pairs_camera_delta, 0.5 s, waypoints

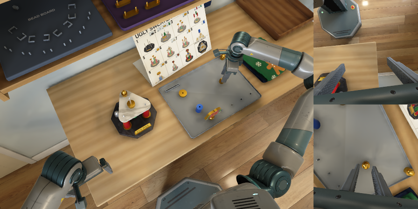R 347 -144 1162, 1 43 90, 14 -90 42, 37. L -224 264 776, 1 42 91, -84 50 -23, 128. Base. Camera 1054, -1 -42 -91

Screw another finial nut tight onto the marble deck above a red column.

R: position x=+0 y=+16 z=+36 | L: position x=+0 y=+0 z=+0 rotation rx=+0.0 ry=+0.1 rz=+0.0 | base forward=+0 left=+0 turn_left=+0.0
